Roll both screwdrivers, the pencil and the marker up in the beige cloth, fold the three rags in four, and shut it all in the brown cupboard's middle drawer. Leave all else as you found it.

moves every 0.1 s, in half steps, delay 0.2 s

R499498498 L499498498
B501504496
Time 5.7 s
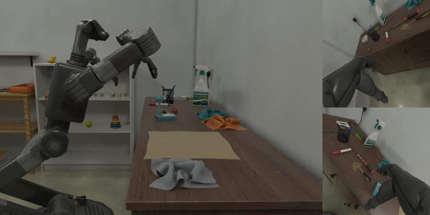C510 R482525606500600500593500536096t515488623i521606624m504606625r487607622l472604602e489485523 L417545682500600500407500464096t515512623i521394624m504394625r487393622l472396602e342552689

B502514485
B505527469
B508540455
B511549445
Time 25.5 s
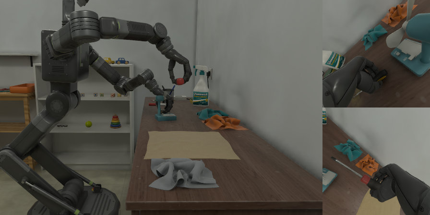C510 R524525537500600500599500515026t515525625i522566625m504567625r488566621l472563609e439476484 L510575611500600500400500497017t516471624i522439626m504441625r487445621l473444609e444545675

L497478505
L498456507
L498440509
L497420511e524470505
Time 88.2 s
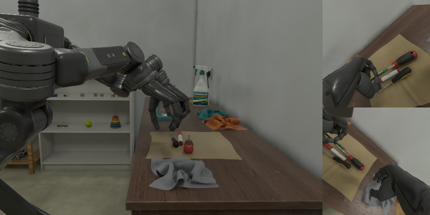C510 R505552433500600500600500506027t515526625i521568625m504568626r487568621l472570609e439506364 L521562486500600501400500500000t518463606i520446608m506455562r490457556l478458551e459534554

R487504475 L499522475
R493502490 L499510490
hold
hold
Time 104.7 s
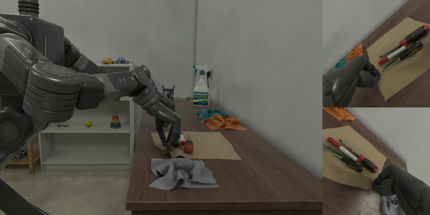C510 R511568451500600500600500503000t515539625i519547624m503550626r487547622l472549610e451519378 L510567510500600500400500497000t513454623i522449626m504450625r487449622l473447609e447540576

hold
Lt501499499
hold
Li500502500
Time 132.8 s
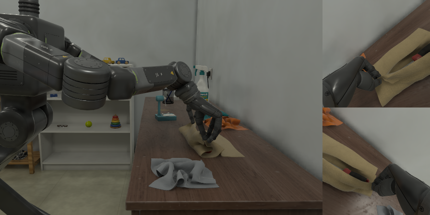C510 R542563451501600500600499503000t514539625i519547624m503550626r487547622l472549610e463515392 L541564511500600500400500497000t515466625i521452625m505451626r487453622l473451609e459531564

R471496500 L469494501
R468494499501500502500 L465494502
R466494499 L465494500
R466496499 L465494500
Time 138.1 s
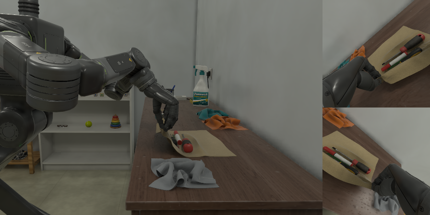C510 R510553450499600500600501503000t514539625i519547624m503550626r487547622l472549610e453513377 L510559510500600500400500497000t515466625i521452625m505451626r487453622l473451609e450538575

R517482501 L511488501
R517482501e507488502 L511488501
R517482501e507488502 L513486501
R517482501e507490504 L513486501
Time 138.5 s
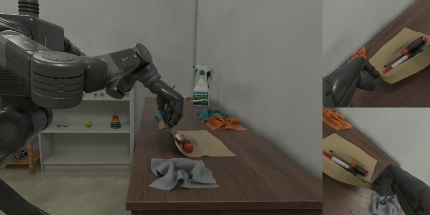C510 R513550451499600500600501503000t514539625i519547624m503550626r487547622l472549610e454511379 L512557510500600500400500497000t515466625i521452625m505451626r487453622l473451609e451537574

R517482501e508492506 L513486501
R517482501 L513486501
R517482501 L513484501
R517482501 L513482501
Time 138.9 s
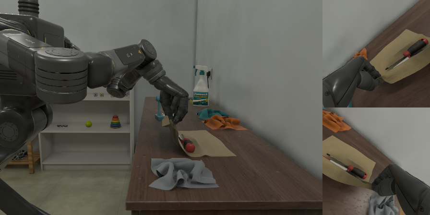C510 R516547451499600500600501503000t514539625i519547624m503550626r487547622l472549610e456509380 L515555510500600500400500497000t515466625i521452625m505451626r487453622l473451609e453535573

R517480501 L513480501
R517482501 L515482502
R517482501 L515482502
R517482501 L515482500
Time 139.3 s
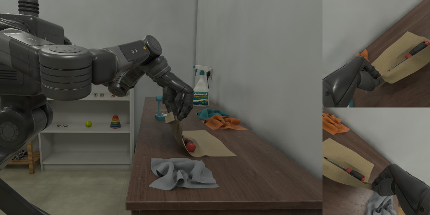C510 R520544451499600500600501503000t514539625i519547624m503550626r487547622l472549610e458508382 L518552510500600500400500497000t515466625i521452625m505451626r487453622l473451609e455533572

R517480501 L513482501
R515482502 L511484501
R513484501 L511484501
R509488502 L508488500
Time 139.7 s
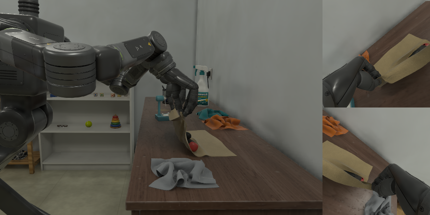C510 R524541451499600500600501503000t514539625i519547624m503550626r487547622l472549610e459507383 L521549510500600500400500497000t515466625i521452625m505451626r487453622l473451609e456531570

L504492501
R501494502
hold
hold
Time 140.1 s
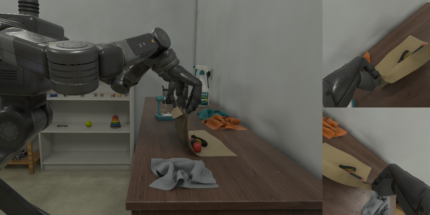C510 R526540451499600500600501503000t514539625i519547624m503550626r487547622l472549610e460506384 L523547510500600500400500497000t515466625i521452625m505451626r487453622l473451609e457530570

hold
hold
hold
hold
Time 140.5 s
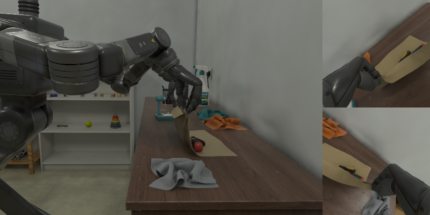C510 R526540451500600500600500503000t514539625i519547624m503550626r487547622l472549610e460506384 L523547510500600500400500497000t515466625i521452625m505451626r487453622l473451609e457530570

hold
hold
hold
hold
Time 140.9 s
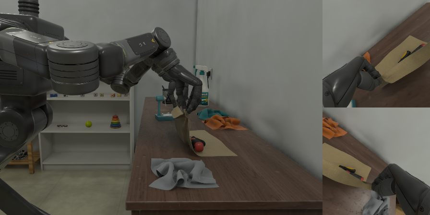C510 R526540451500600500600500503000t514539625i519547624m503550626r487547622l472549610e460506384 L523547510500600500400500497000t515466625i521452625m505451626r487453622l473451609e457530570

hold
hold
hold
hold
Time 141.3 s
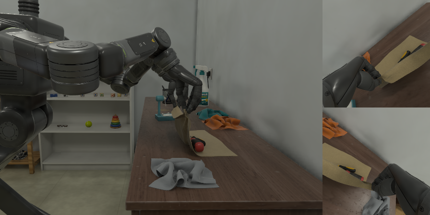C510 R526540451500600500600500503000t514539625i519547624m503550626r487547622l472549610e460506384 L523547510500600500400500497000t515466625i521452625m505451626r487453622l473451609e457530570

hold
R500498500 L500498500
R504500501 L502498501
R509504502 L507500502
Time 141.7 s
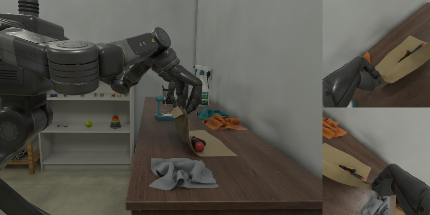C510 R526540451500600500600500503000t514539625i519547624m503550626r487547622l472549610e460506384 L523547510500600500400500497000t515466625i521452625m505451626r487453622l473451609e457530570

R515506502502498499500 L511504503
R520508503 L515506502499498498500
R523508502 L517508501
R523510502499498498500 L517508501
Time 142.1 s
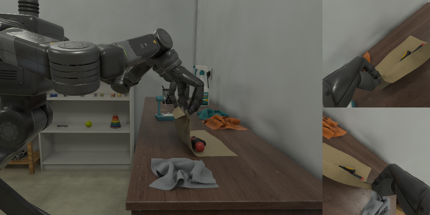C510 R528541451500600500600500504000t514539625i519547624m503550626r487547622l472549610e461507385 L524548510500600500400500497000t515466625i521452625m505451626r487453622l473451609e458530569

R525510501 L518508503500498500500
R524510504499498498500 L518506503
R524508504 L517506501
R523510502500498500500 L517506501499498498500
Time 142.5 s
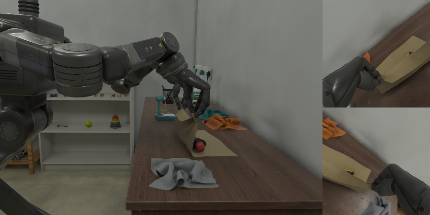C510 R533543451500600500600500505000t514539625i519547624m503550626r487547622l472549610e462508387 L528550510500600500400500495000t515466625i521452625m505451626r487453622l473451609e458530568

R523510502 L517508501
R523514502500496500500 L515510502
R521516502 L515512502500498500500
R517518501e507502510 L513514502500496500500
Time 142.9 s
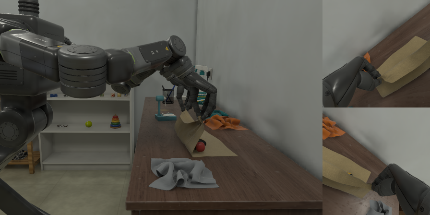C510 R539546451500600500600500506000t514539625i519547624m503550626r487547622l472549610e463509390 L532552511501600500400501494000t515466625i521452625m505451626r487453622l473451609e459530567

R515518502499498498500e505502509 L513516502e505496495
R515518502e505504509 L513516501500496500500
R515520502499496498500 L513514502
R515522502 L511516501
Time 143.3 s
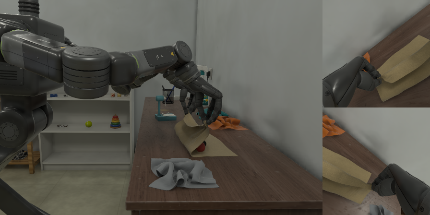C510 R543550452500600500600500508000t514539625i519547624m503550626r487547622l472549610e464509392 L535555511500600500400500492000t515466625i521452625m505451626r487453622l473451609e459529565

R517520501500496500500 L511516501499498498500
R517520501 L511516501
R515520502502498499500 L511516503500496500500
R513522502500498500500 L511516503
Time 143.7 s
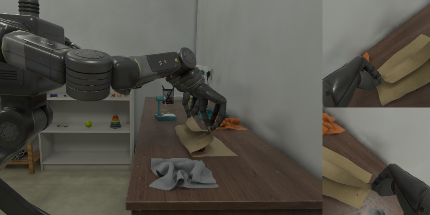C510 R546554452500600500599500510000t514539625i519547624m503550626r487547622l472549610e465511394 L538558511501600500400501490000t515466625i521452625m505451626r487453622l473451609e459530564

R513522502499498498500 L511518501500496500500
R511522501499496498500 L509518502
R506524500 L506518500
R506524500500498500500 L504516501502498499500
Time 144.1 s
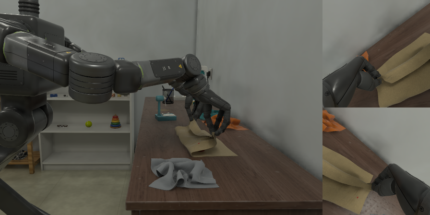C510 R549559452501600500599499512000t514539625i519547624m503550626r487547622l472549610e466513396 L541563511500600500401500488000t515466625i521452625m505451626r487453622l473451609e459531562

R505526503500498500500 L504518501
R504526501500498500500 L505518503500496500500
R504526501500498500500 L505518503
R504522501500498500500 L502516501
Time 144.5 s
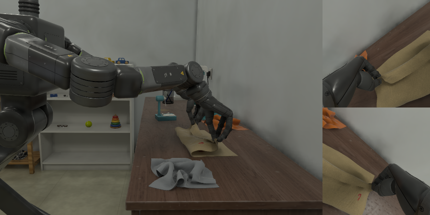C510 R551565452500600500599500513000t514539625i519547624m503550626r487547622l472549610e465515397 L542567511500600501401500487000t515466625i521452625m505451626r487453622l473451609e459532561

R504520501500498500500 L502514501499498498500
R502514501 L500508500
R501508502 L500504500
hold
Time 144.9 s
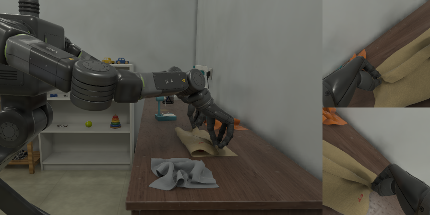C510 R552569452500600500599500515000t514539625i519547624m503550626r487547622l472549610e466517399 L543570511501600500401501485000t515466625i521452625m505451626r487453622l473451609e459533560

hold
R498498501
hold
hold
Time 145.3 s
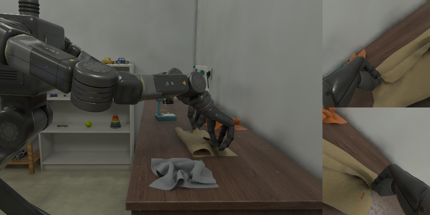C510 R552570452500600500599500515000t514539625i519547624m503550626r487547622l472549610e466517399 L543570511501600500401501485000t515466625i521452625m505451626r487453622l473451609e459533560

R498498501 L498498501
R498500501 L498500501
R496504501500498500500 L498504501
R496506501 L498506501501498502500
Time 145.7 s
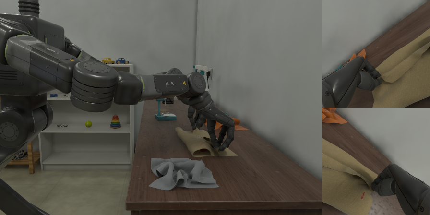C510 R552570452500600500599500515000t514539625i519547624m503550626r487547622l472549610e465518399 L543570511501600500401501485000t515466625i521452625m505451626r487453622l473451609e459533560

R496508499 L497508503
R498508499 L496508501
R496510499 L494508502
R494508500 L494508500
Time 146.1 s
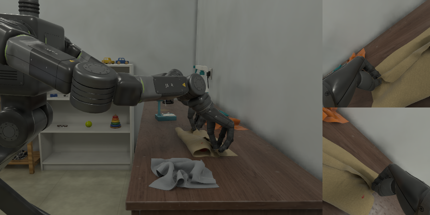C510 R552572452500600501599500516000t514539625i519547624m503550626r487547622l472549610e465518399 L543572511500600500401500484000t515466625i521452625m505451626r487453622l473451609e458534559

R491506498 L490506501
R489502499 L488502501
R487500499 L485500500
R485500498 L485500500
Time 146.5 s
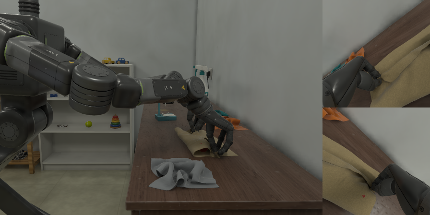C510 R551574452500600501599500516000t515539625i519547624m503550626r487547622l472549610e464519398 L541574511500600500401500484000t515466625i521452625m505451626r487453622l473451609e458535560

R487500498 L485500500
R487500499 L488498501
R492500500 L490498501
R494500500
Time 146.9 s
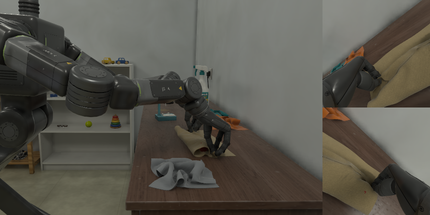C510 R549574451500600501599500516000t515539625i519547624m503550627r487547622l472549610e463520397 L539574511500600500401500484000t515466625i521452625m505451626r487453622l473451609e457536561

Rm501489494 L496500501
hold
hold
Rt505530486
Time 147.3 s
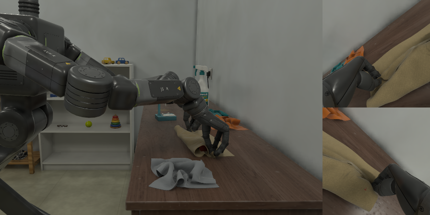C510 R548574451500600501599500515000t513540625i519547625m501549626r487547622l472549610e463520396 L538574511500600500401500484000t515466625i521452625m505451626r487453622l473451609e456536561

Ri501485493
hold
Lm500508496
Rt504523490i500489495m503494496r500503500l500503500 Lt502480492i499508496m500504497r500496500l499497500
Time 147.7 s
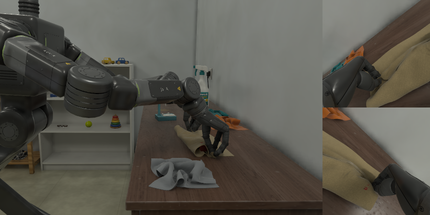C510 R548574451500600501599500515000t514540625i519548625m501549626r487547622l472549610e463520396 L538574511500600500401500484000t515466625i521452625m505451626r487453622l473451609e456536561

Rt502505497i501503500m502505499r500511501l499509500 Lt501493497i500496500m500494499r500489501l499493501
Rt501490500i501515501m501514500r500515500l500515500 Lt500504499i500488501m500488500r500480502l499486500
Rt501487500i501515501m501513500r501511500l500516500 Lt500508500i499484500m500487499r500488500l500484500
Rt501487501i502514501m501511500r500509500l501510500 Lt500510501i499485499m500488500r501492499l501489500
